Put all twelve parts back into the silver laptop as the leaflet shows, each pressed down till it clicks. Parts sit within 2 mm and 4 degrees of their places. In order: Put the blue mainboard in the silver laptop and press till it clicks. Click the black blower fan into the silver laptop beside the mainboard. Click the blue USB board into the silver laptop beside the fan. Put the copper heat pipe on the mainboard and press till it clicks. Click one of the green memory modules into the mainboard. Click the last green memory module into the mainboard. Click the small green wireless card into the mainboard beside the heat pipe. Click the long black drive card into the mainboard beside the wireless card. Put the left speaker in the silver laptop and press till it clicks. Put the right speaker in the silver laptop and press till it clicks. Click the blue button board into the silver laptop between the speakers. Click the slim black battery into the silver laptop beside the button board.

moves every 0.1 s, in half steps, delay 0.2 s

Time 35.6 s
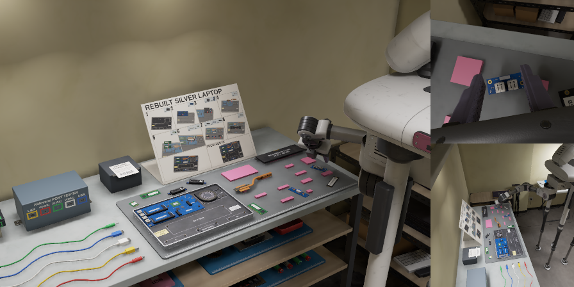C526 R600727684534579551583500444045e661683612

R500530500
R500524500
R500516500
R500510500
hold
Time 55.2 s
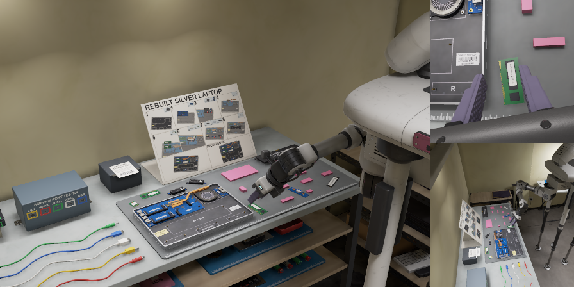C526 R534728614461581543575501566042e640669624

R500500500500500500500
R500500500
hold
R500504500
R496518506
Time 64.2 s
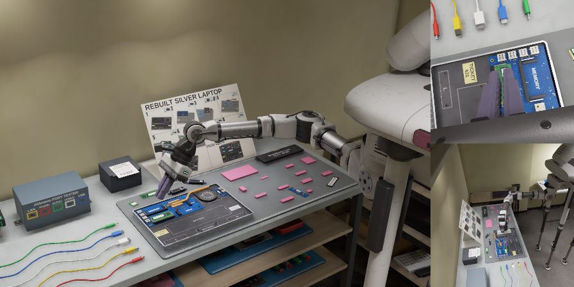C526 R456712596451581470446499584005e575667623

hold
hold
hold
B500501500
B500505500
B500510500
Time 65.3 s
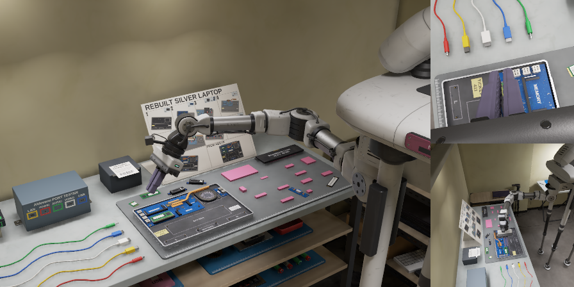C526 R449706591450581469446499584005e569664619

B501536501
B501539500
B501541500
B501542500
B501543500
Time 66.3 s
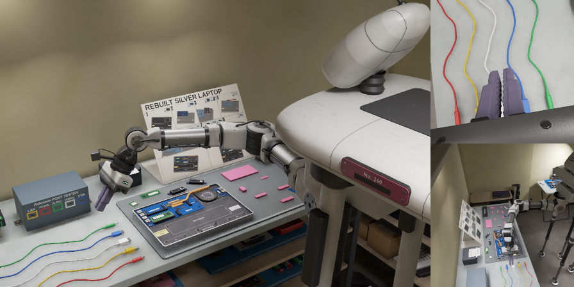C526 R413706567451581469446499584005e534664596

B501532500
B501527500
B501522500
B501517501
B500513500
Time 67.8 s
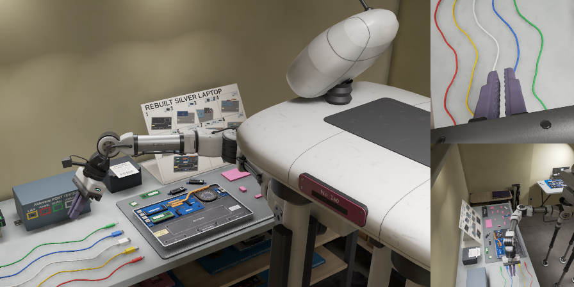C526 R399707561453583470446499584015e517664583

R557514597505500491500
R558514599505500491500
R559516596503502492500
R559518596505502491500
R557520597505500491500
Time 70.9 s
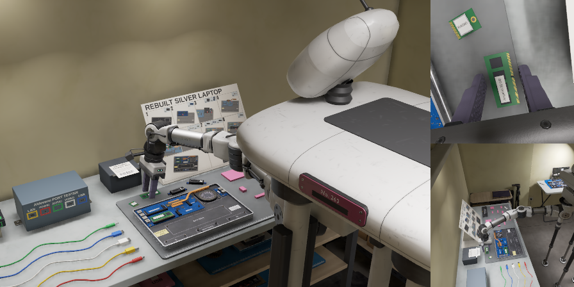C526 R442736636482598489448500585042e522671585

R499504498500500500460
R499504498500500500460
hold
R500504500500500500470
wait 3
R498482501
R498464501500502500500
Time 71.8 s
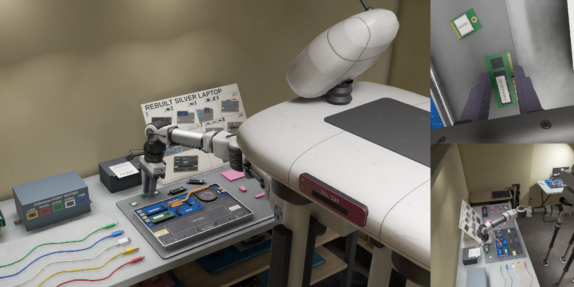C526 R442736636482598489448500585029e522671585

R500464500500512500500
R503480497500522500500
R502490495500532500500
R501492493500538500500
R502490490501538502500
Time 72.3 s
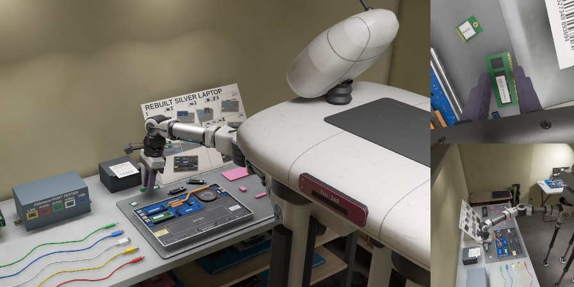C526 R442730636481598492458500591029e524668586

R504490489501538502500
R505492491500538500500
R502494490500540500500
R504494489500540500500
R504494489500538500500
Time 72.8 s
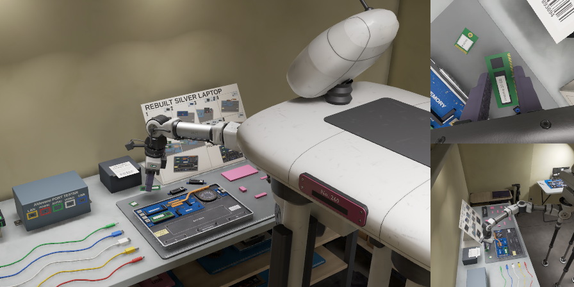C526 R443727633479598499493499600029e532665588

R504494489498538501500
R504496489498540501500
R506496489500540500500
R506496489500538500500
R506496489500538500500
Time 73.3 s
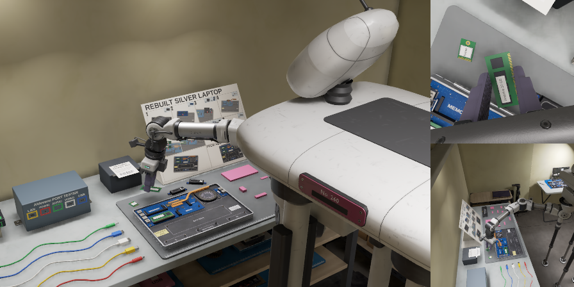C526 R444726630480598506530500596029e537661588

R504498489500540500500
R503498488500540500500
R506498489500538500500
R508498488500538500500
R508500488500540500500
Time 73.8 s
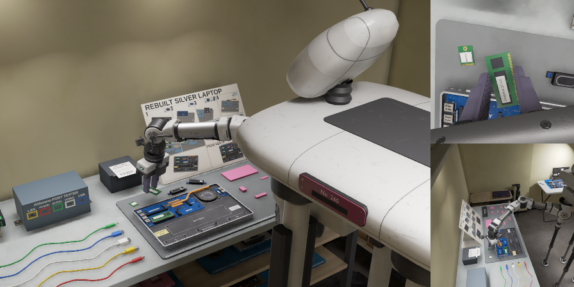C526 R445725627484598513562500579029e539657588

R506498489499540498500
R505498487499538498500
R505500487500538500500
R505500487500540500500
R505500487500540500500
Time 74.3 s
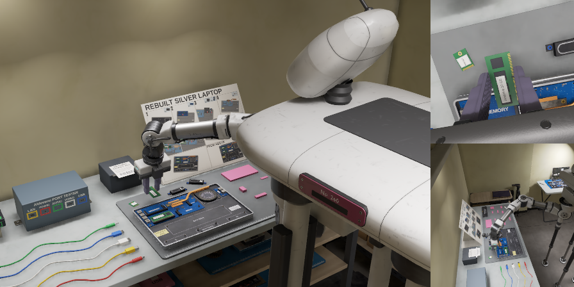C526 R447725624490598518586500551029e539653588

R507500486500538500500
R508500488500538500500
R508500488500540500500
R507502486500540500500
R505502487500538500500
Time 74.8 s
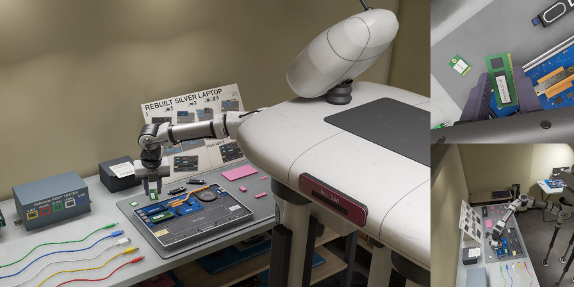C526 R448725621497598520599500517029e537651587

R505500487500538500500
R507500486500540500500
R507502486500540500500
R507504486500538500500
R507504486500538500500
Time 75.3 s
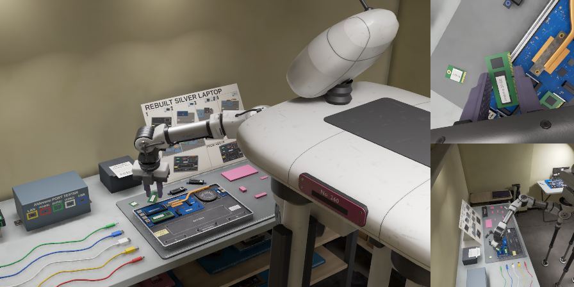C526 R450725617504598520598500480029e535649587

R505504487500538500500
R505504487500538500500
R507504486500540500500
R507504486500540500500
R505506487500538500500
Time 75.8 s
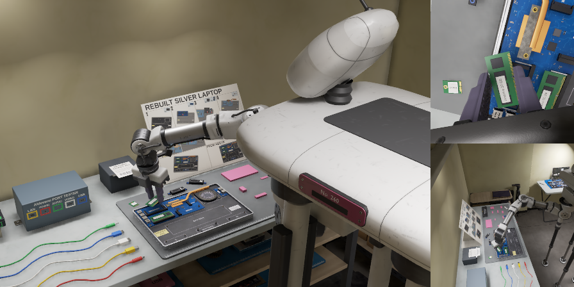C526 R452726613511598518584500446029e532649586

R505506487500538500500
R504506489500538500500
R503506492500532500500
R503506492500524500500
R502502495500514500500
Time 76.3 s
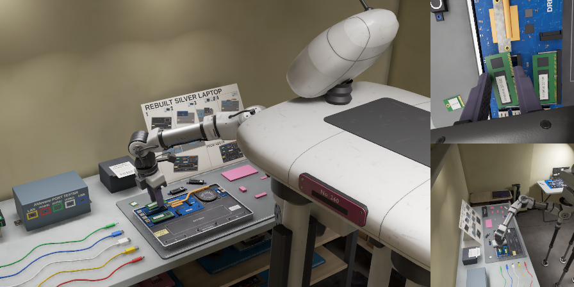C526 R453728610516598513560501420029e530649586

hold
hold
hold
R494502496
R489504494
R491508495
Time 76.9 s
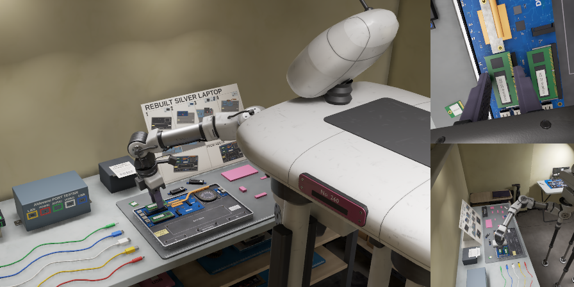C526 R453728609517598511553500415029e530649586

R497510499
R500510500
R500508500500500500510
R500504500500500500505
hold
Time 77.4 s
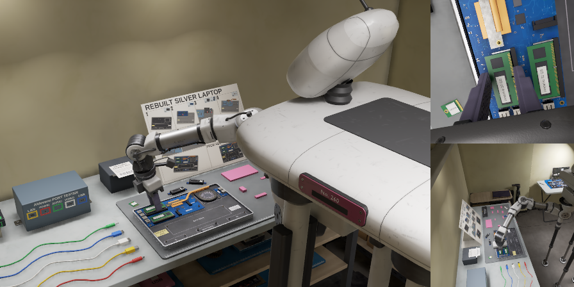C526 R452731608517598511553500415029e528651585

hold
hold
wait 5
R500496500
R500490500
R501490502
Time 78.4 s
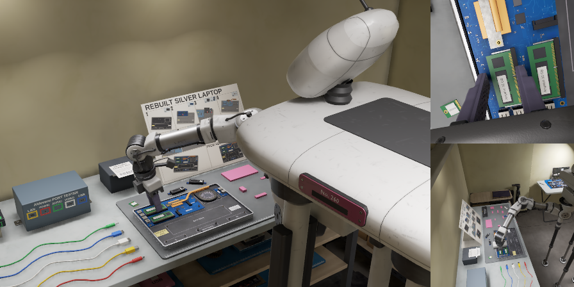C526 R452731608517598511553500415034e528651586

R502494504500500500474
R502500504
R501504502
R500508500
R500512500
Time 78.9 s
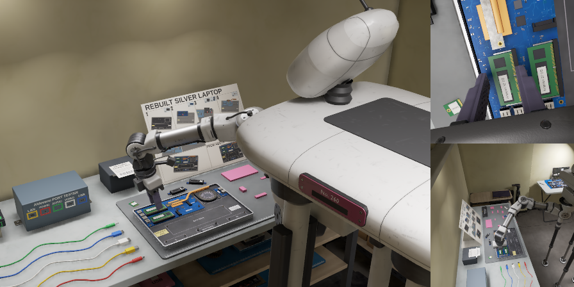C526 R452729608517598511553500415034e528650585

hold
hold
hold
R501512502
R503522501
R503528501
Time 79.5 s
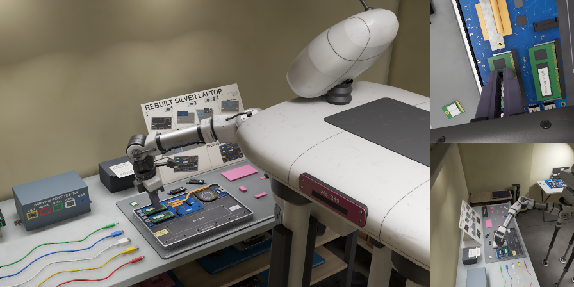C526 R452731608517598511553500415005e528651586

R503532501
R503534501
hold
hold
R501500502
R501472502499498498529
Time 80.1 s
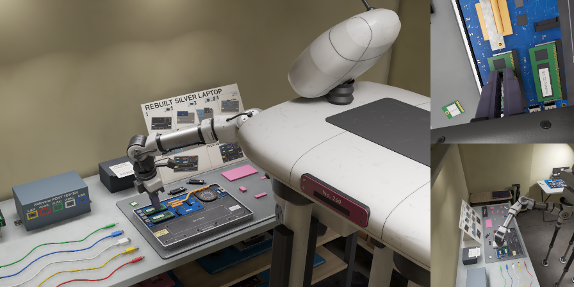C526 R452731609516598512553501415005e528651586

R497462503501490497500
R495470504505480496500
R492486506506470493500
R491490509506466493500
R489490509506464493500
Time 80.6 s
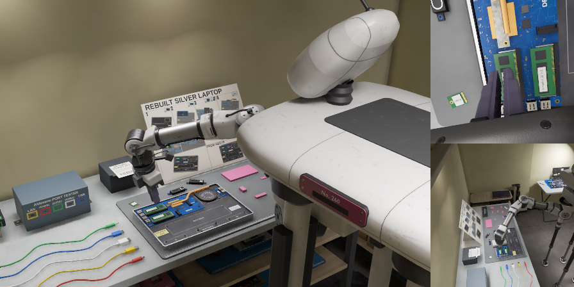C526 R451725609518597515561501421011e528648585

R490490511506464495500
R487492510506464495500
R485494511508464494500
R483494512509466496500
R483496512507466497500
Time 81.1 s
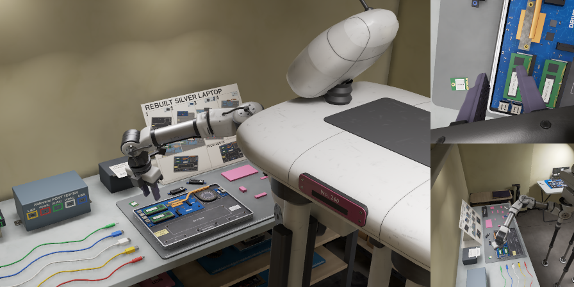C526 R448723612517595526584500446034e526645584

R485496511507464497500
R484498509509464496500
R483498510510464498500
R481498511508464499500
R483498510509464500500
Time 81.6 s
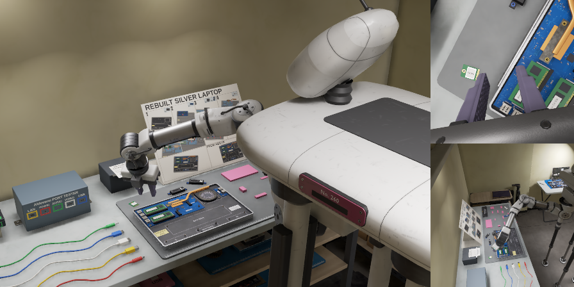C526 R444722615509592538597500476034e525644583

R483498510509466500500
R483498510509466500500
R481500511509464500500
R483500510510464502500
R482500508508464503500
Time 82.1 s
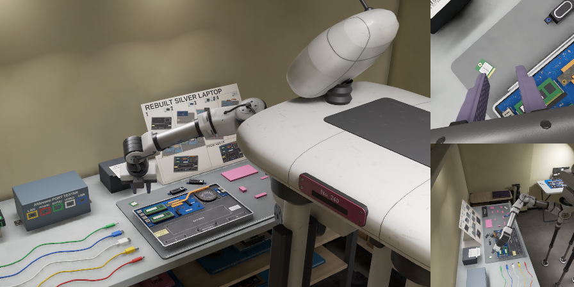C526 R439721618495588547600500509034e527642583

R482500508508464503500
R481502506508466503500
R481504506509466505500
R481504506509464505500
R483504506507464506500
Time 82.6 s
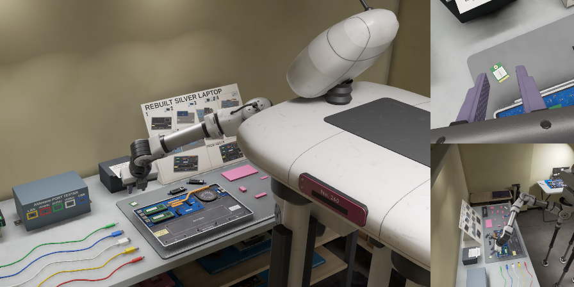C526 R434721620477584550591500541034e532643585

R484504503507466506500
R488506503504470505500
R492506501504476505500
R496502502
R497500499501496502500
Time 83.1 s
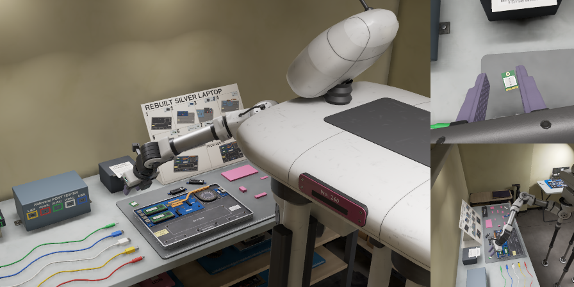C526 R430723622459580545574500567034e538645586

Re497496499
hold
hold
R500518504500498500500
R501536508
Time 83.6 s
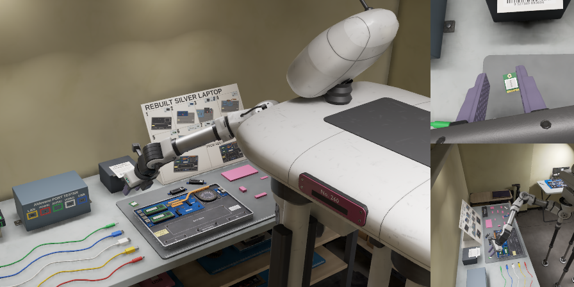C526 R429723622457579544572500570034e539645586

R502546510499496498500
R501542506
R500534504
R500526500
R500516500
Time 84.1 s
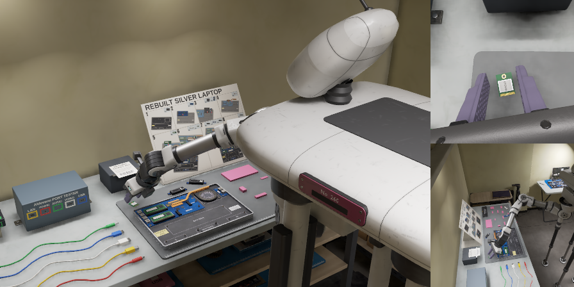C526 R430732624456579543570500571034e539651587

R500510500
hold
R501504502500500500466
hold
hold
hold
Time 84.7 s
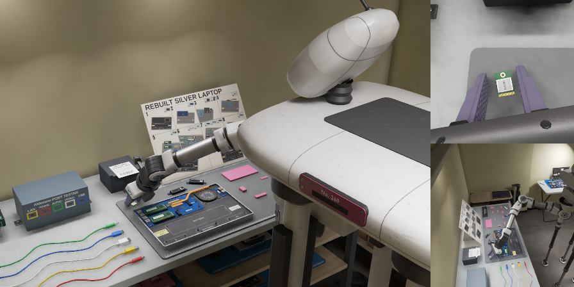C526 R429735624456579543570500571034e538654588

R500504500
hold
hold
hold
R500484500e501482497
R503464501500502500500
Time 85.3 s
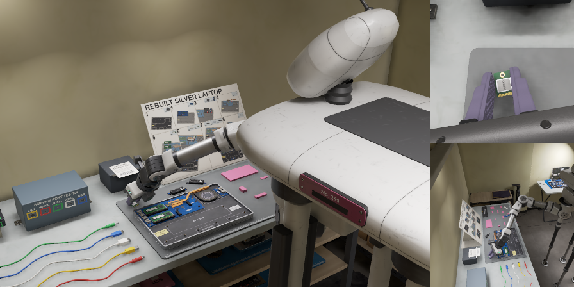C526 R430735624456579543570500571021e538654588

R510460502500512500500
R519472502500524500500
R525478502500532500500
R531480501500536500500
R538482500500538500500
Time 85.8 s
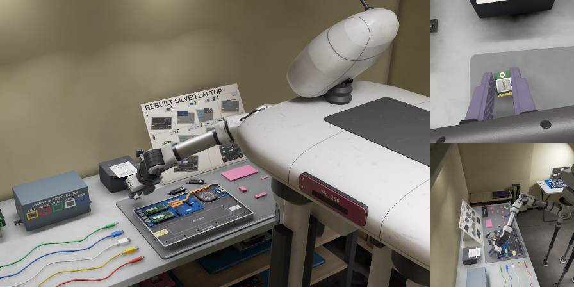C526 R433728624461579548578500562021e539648587

R540484501500540500500e493480494
R542488501501540497500e490478493
R541490499501540497500
R543492498500538500500
R544494500500538500500
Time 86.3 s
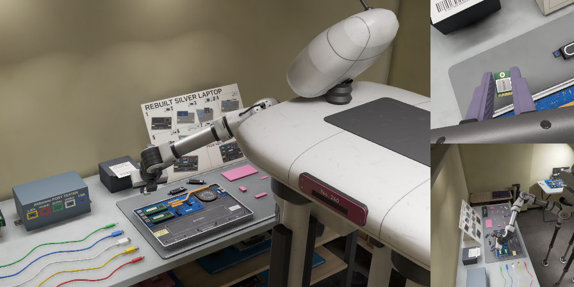C526 R443723624481579559595500531021e538643586

R546494499500540500500
R544496495499540498500
R544498495499538498500
R543498498500538500500
R543500498500540500500
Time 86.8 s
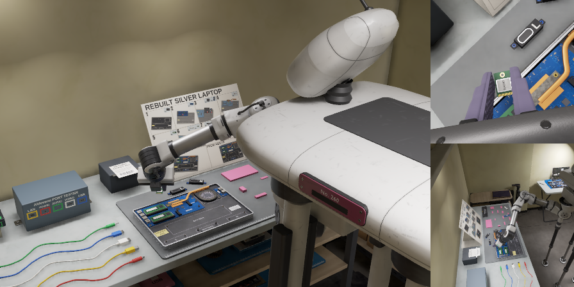C526 R455722623503579561600500495021e537642585

R544502495500540500500
R543504493501540497500
R543504493501538497500
R543504493500538500500
R544506495500540500500
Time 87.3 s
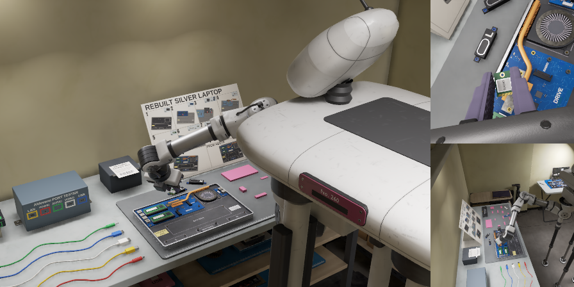C526 R467722622525579556591500459021e536643585

R543508493500540500500e498504501
R541512493500538500500
R536512492500538500500
R534514493499538498500
R526512495499532498500
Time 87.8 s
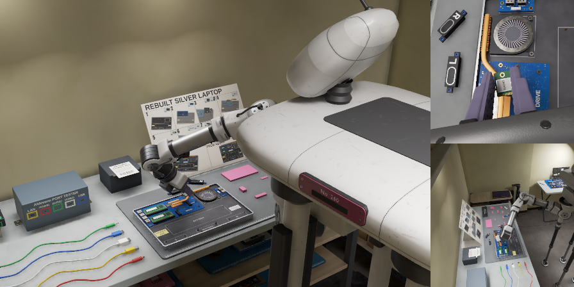C526 R478724620543579544571501429021e537644586

R517510494500526500500
R509506496
R502502499500504500500
hold
R500500500
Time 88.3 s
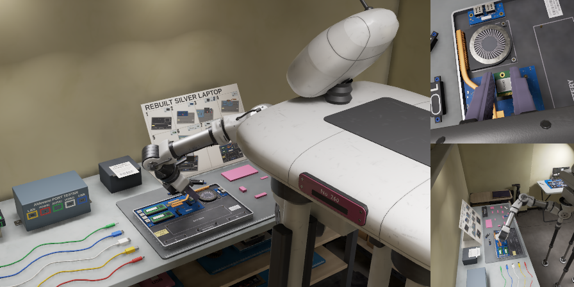C526 R483727619552579532553500415021e536648587

hold
R501504502
R500510504
R500512504
R501512502
R500512500
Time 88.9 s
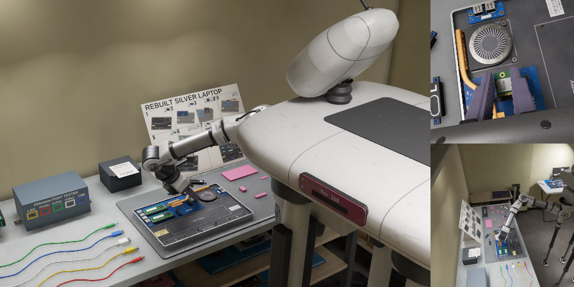C526 R483728619552579532553500415021e536649587

R500512500
hold
hold
R503510501
R503514501
R503520501
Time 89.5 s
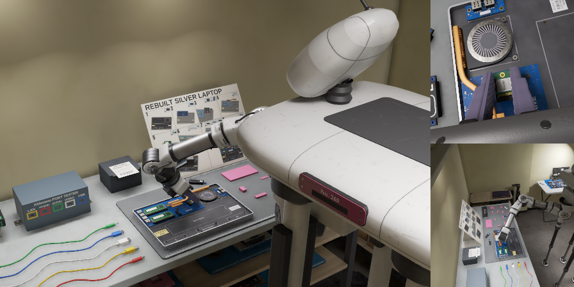C526 R483730619552579532553500415021e535650587

R505524502
hold
hold
R503510501
R500498500
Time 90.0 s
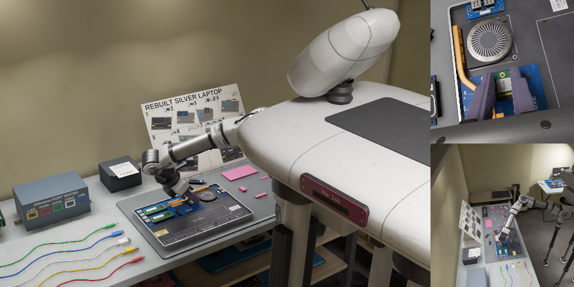C526 R483731619552578533553501415021e535651587

R500496500
hold
hold
R501496502500500500510
R500496500500500500505
hold
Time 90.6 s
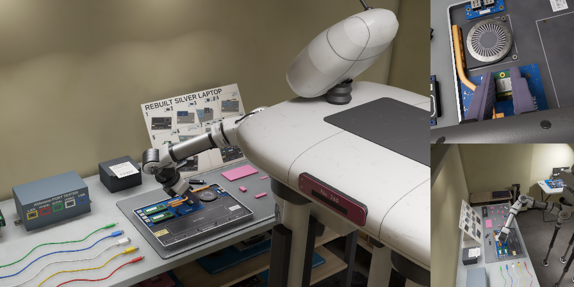C526 R483731619552579532553500415021e535650587

hold
hold
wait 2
R502500499
hold
hold
